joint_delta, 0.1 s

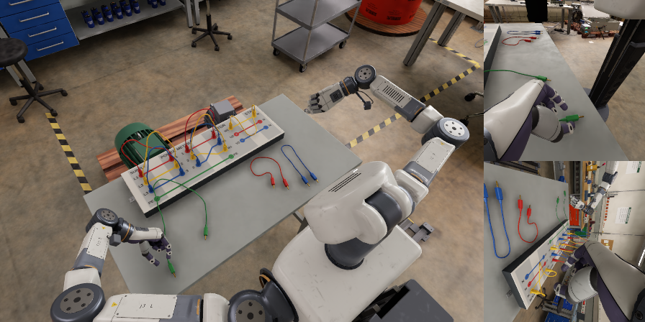R joints 90 85 -86 89 141 -67 -128, 535 -422 236, 69 21 -70, -28 96 1, 13, tips 15 27 124, 15 67 125, 7 44 74, -10 40 66, -21 39 59. L joints 93 56 -122 80 -36 87 110, 403 317 66, -64 4 -77, 3 100 3, 13, tips 15 -27 124, 15 -67 125, 6 -43 74, -10 -40 66, -21 -39 59. Torso joints 710. Base. Camera 9 304 1043, 47 -36 -81, -58 -81 2

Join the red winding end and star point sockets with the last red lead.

R500500500500500500500499t500500500i500500500m500500500r500500500l500500499 L499501503502502496496501t500499500i499501500m500500500r500500500l500500499
